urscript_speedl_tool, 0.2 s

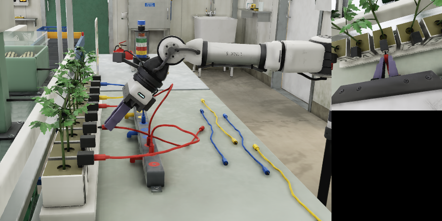R -125 309 918, -64 77 -8, -13 0 99, 11. Base. Camera 432, 0 29 96, 100 -2 0

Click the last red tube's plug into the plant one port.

speedl(in_tool([0.011, 0.002, 0.008, 0.00, 0.00, 0.00]), a=5)
rq_move(254)
set_base([0.000, 0.000, 0.00])
